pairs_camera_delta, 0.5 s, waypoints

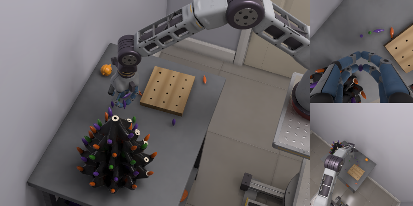R -114 -14 1806, -14 59 79, 84 -36 41, 0, tips 18 -7 146, 18 6 146, -18 10 147, -18 -15 146. Camera 1545, 4 -61 -79

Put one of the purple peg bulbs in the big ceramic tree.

position x=-24 y=+2 z=-51 rotation rx=-16.2 ry=+13.4 rz=+9.4 thumb thumb_x=+0 thumb_y=+1 thumb_z=+0 index index_x=+0 index_y=-3 index_z=-1 middle middle_x=+0 middle_y=-6 middle_z=-2 ring ring_x=+0 ring_y=+5 ring_z=-2
